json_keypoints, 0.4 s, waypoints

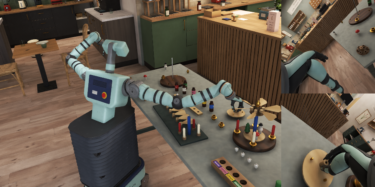R 374 -836 43, 0 0 -100, 64 -76 0, 9, tips 12 26 104, 18 49 106, 3 45 105. L 503 376 223, 0 0 -100, -91 42 0, 81, tips 13 10 103, 18 -89 104, 3 -90 105. Base. Camera -1058 -1270 928, 68 58 -45, 60 -79 -10
{"right": {"points": [373.8, -836.8, 163.2, 364.5, -825.3, 43.2, 383.3, -847.6, 43.2], "thumb": [11.8, 25.6, 104.4], "index": [17.9, 49.4, 105.6], "middle": [3.0, 45.4, 104.9]}, "left": {"points": [503.1, 375.9, 343.0, 457.0, 397.4, 223.2, 548.2, 355.0, 222.7], "thumb": [12.7, 10.4, 103.3], "index": [17.8, -89.1, 104.3], "middle": [3.5, -89.5, 105.2]}, "base": [0.0, 0.0, 0.000]}

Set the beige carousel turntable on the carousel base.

{"right": {"points": [373.4, -784.8, 229.8, 366.0, -777.9, 109.8, 381.3, -790.7, 109.8], "thumb": [14.2, 40.3, 99.9], "index": [17.1, 37.9, 101.1], "middle": [3.3, 43.3, 104.1]}, "left": {"points": [502.9, 376.6, 342.9, 456.8, 397.8, 223.1, 548.0, 355.4, 222.7]}}
